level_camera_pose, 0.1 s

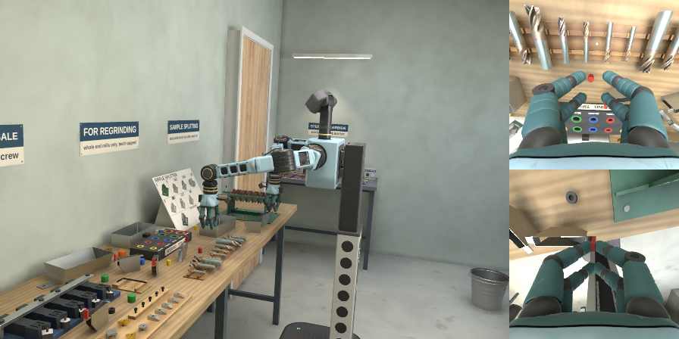R 122 520 2213, 0 100 0, 48 0 88, 0, tips 18 -9 130, 19 7 130, -19 5 130, -19 -5 130. L -166 489 1736, 1 100 1, -26 1 -97, 22, tips 19 19 131, 19 -19 131, -19 -19 131, -19 19 131. Base. Camera 623, 1 14 99, 100 -5 0
R530630803500600500548500588000t500500500i500500500m500500500r500500500 L459622684501600501474501403022t500500500i500500500m500500500r500500500 B500500500

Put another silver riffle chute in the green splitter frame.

R530615804500600500547500588000t500523487i500467475m500468476r500532476 L458622682500600500477500403022m500501500
